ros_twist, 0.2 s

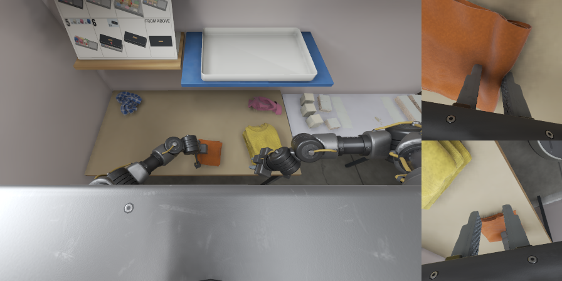R 341 -194 911, 26 26 -93, -93 34 -16, 30. L 453 58 777, 24 -16 -96, 7 99 -14, 27. Base. Head 0 64. Camera 112 0 1617, 44 0 -90, 0 -100 0

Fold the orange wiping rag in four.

right_twist: {linear: {x: 0.000, y: 0.000, z: 0.000}, angular: {x: 0.00, y: 0.00, z: 0.00}}
right_gripper: {position: 0.030}
left_twist: {linear: {x: -0.001, y: -0.006, z: -0.001}, angular: {x: 0.01, y: 0.00, z: 0.00}}
left_gripper: {position: 0.024}
cmd_vel: {linear: {x: 0.000, y: 0.000}, angular: {z: 0.00}}
head: {pan: 0.00, tilt: 0.00}
